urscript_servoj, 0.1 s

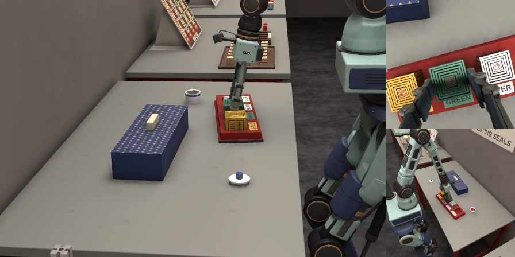R joints -12 24 -5 139 21 6 -20, 393 49 79, 19 3 -98, 13 -99 0, 57. Torso joints 388. Base. Camera 281 1692 614, 13 -93 -35, -99 -13 -3
servoj([-0.2154, 0.4159, -0.0896, 2.4326, 0.3597, 0.1028, -0.3434])
rq_move(150)
set_torso([0.388])
set_base([0.000, 0.000, 0.0000])

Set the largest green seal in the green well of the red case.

servoj([-0.2022, 0.4193, -0.0769, 2.4375, 0.3613, 0.0900, -0.3487])
rq_move(167)
